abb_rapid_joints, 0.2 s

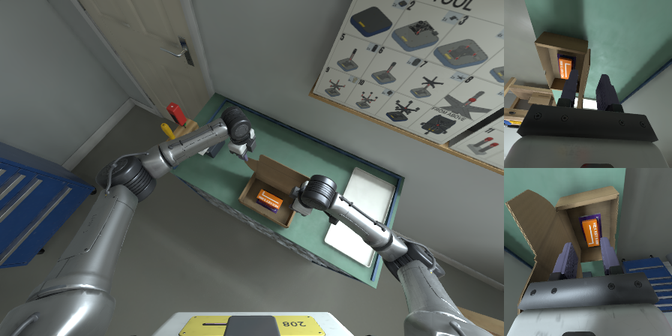R joints 16 36 -44 129 40 -104 -2, 336 -162 205, 4 10 -99, -87 49 1, 40. L joints 59 18 -74 83 69 -87 -58, 522 24 222, -10 -14 -99, 87 -49 -2, 32. Torso joints 529. Base. Head 0 69. Camera 216 0 852, 36 0 -93, 0 -100 0
T_ROB_R: MoveAbsJ [16.1,36.0,-43.8,128.8,40.4,-103.8,-1.8], vmax, fine, tool0;
T_ROB_R: g_MoveTo 39.9;
T_ROB_L: MoveAbsJ [58.5,17.5,-74.2,82.8,68.7,-86.8,-58.4], vmax, fine, tool0;
T_ROB_L: g_MoveTo 32.3;
Set_torso [528.8];
Set_base [0.0,0.0,0.0];
Set_head [-0.1,68.8];

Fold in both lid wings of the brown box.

T_ROB_R: MoveAbsJ [16.4,45.3,-40.0,132.5,48.7,-99.5,-2.2], vmax, fine, tool0;
T_ROB_R: g_MoveTo 35.9;
T_ROB_L: MoveAbsJ [58.5,17.6,-74.2,82.9,68.7,-86.9,-58.3], vmax, fine, tool0;
